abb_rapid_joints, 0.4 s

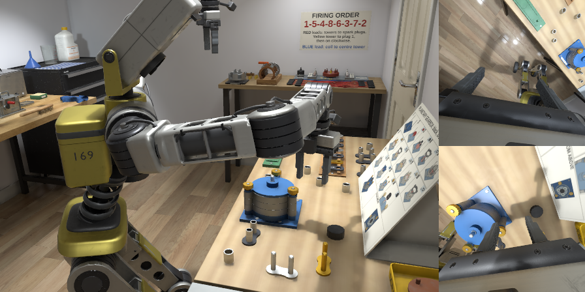R joints 106 37 -100 92 -77 89 11, 480 -168 952, 0 0 -100, 67 -74 0, 56. L joints -10 133 42 84 134 -115 24, 339 340 1229, 0 0 -100, 0 -100 0, 110. Torso joints 342. Base. Camera 54 -972 1366, 21 91 -35, 97 -24 -3
T_ROB_R: MoveAbsJ [105.9,37.3,-100.3,91.5,-77.5,88.8,10.8], vmax, fine, tool0;
T_ROB_R: g_MoveTo 55.5;
T_ROB_L: MoveAbsJ [-9.7,132.7,41.9,83.9,133.9,-115.2,24.4], vmax, fine, tool0;
T_ROB_L: g_MoveTo 110.0;
Set_torso [342.4];
Set_base [0.0,0.0,0.0];

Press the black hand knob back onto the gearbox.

T_ROB_R: MoveAbsJ [101.2,42.0,-98.7,87.5,-81.8,89.3,-41.0], vmax, fine, tool0;
T_ROB_L: MoveAbsJ [-9.7,132.8,41.9,83.8,133.9,-115.2,24.4], vmax, fine, tool0;
Set_base [-0.2,0.0,0.0];
